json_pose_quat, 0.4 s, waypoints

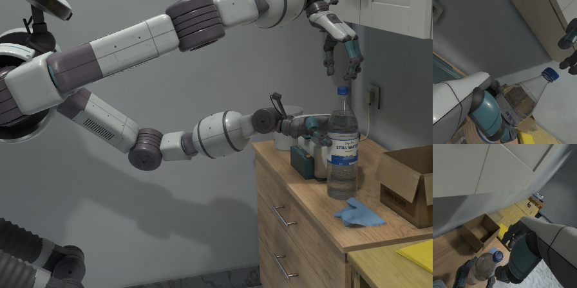R 973 -133 375, 0 1 -100, 32 -95 -1, 58, tips 21 19 153, 34 97 155, 9 97 155. L 976 -137 177, 24 -95 -21, -97 -24 0, 77, tips 22 -10 153, 30 -107 155, 6 -107 154. Camera 332 -1609 699, 17 93 -31, 98 -20 -6
{"right": {"position": [0.973, -0.133, 0.375], "rotation": [0.004, -0.986, -0.164, 0.001], "gripper": 0.058, "thumb": [0.021, 0.019, 0.153], "index": [0.034, 0.097, 0.155], "middle": [0.009, 0.097, 0.155]}, "left": {"position": [0.976, -0.137, 0.177], "rotation": [0.387, 0.611, -0.479, 0.497], "gripper": 0.077, "thumb": [0.022, -0.010, 0.153], "index": [0.030, -0.107, 0.155], "middle": [0.006, -0.107, 0.154]}}

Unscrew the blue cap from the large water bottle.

{"right": {"position": [0.976, -0.142, 0.352], "gripper": 0.045, "thumb": [0.022, 0.025, 0.153], "index": [0.034, 0.089, 0.155], "middle": [0.009, 0.089, 0.155]}, "left": {"position": [0.976, -0.136, 0.177], "gripper": 0.062, "thumb": [0.023, -0.041, 0.150], "index": [0.030, -0.087, 0.154], "middle": [0.006, -0.096, 0.153]}}
